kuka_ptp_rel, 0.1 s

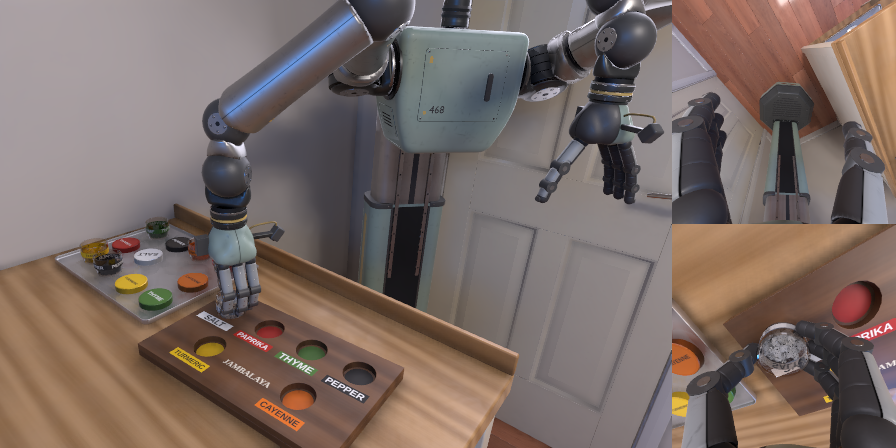R joints 112 6 123 114 49 7 136, 365 -518 52, 0 0 -100, 95 32 0, 48, tips 0 -34 145, 23 21 146, 0 32 146, -23 23 147. L joints 126 19 -109 105 -75 31 -95, 482 57 275, 0 0 -100, 0 -100 0, 126, tips 0 76 145, 23 -74 147, 0 -74 147, -23 -74 147. Torso joints 793. Base. Camera 1079 -522 502, -89 23 -39, 23 97 5

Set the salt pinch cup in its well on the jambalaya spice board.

R: PTP_REL {A1 0.04, A2 -0.04, A3 -0.03, A4 0.11, A5 0.01, A6 -0.02, A7 -0.05}
R: GRIP(49.0)
R: SET_thumb({thumb_x 0.0, thumb_y -8.5, thumb_z 1.5})
R: SET_index({index_x 0.0, index_y 5.0, index_z 1.4})
R: SET_middle({middle_x 0.0, middle_y 4.5, middle_z 1.0})
R: SET_ring({ring_x 0.0, ring_y 5.9, ring_z 1.4})
